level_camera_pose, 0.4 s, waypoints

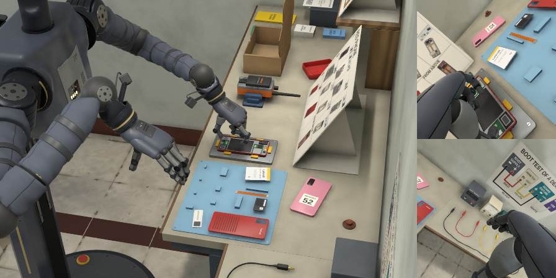R -145 972 1154, 0 100 0, 97 0 -23, 96, tips 15 -12 123, 21 106 124, 4 106 125, -13 107 122, -28 104 102. L 22 1299 1670, 0 100 0, -87 0 48, 40, tips 14 -8 114, 15 -84 115, 7 -43 74, -10 -39 65, -21 -39 59. Base. Camera 1339, -2 61 79, 100 4 0
R464743539500600500597500477096t500500500i500500500m500500500r500500500l500500500 L505825667500600500413500548040t500500500i500500500m500500500r500500500l500500500 B500500500

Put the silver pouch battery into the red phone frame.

R464743538500600500597500477096 L518825652500600500450500587038t501498500r499500501 B499500499
